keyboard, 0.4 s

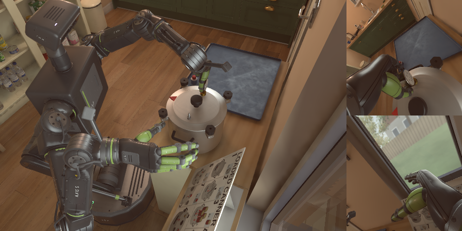R -13 487 345, 76 25 61, 65 -20 -73, 96, tips 15 -12 123, 21 106 124, 4 106 125, -13 107 122, -28 104 102. L 91 663 718, -1 100 1, -34 1 -94, 32, tips 15 -13 125, 14 -78 125, 6 -43 73, -10 -40 66, -22 -39 59. Base. Camera 898, -3 77 64, 100 4 0

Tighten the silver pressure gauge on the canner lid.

L> e10 x16 thumb 1 -15 -3 index 2 15 -3 middle 0 0 -4 ring 0 0 -3 little 1 -1 -3
